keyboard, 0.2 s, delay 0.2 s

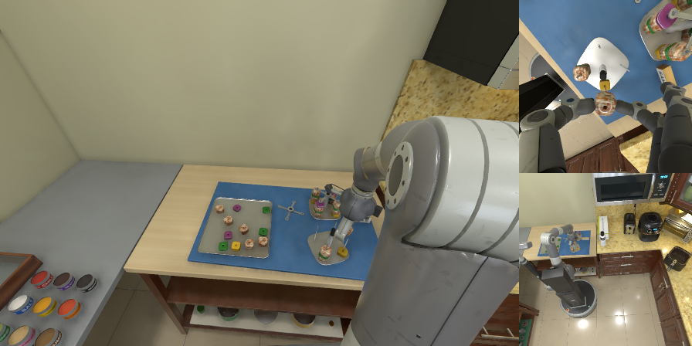R 291 601 450, 2 100 3, 66 -4 75, 30, tips 0 -28 158, 30 100 174, 0 25 160, -30 100 174. Base. Head -2 39. Camera 753, 0 63 78, 100 0 0

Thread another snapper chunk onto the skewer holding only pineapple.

> d1 s1 x15
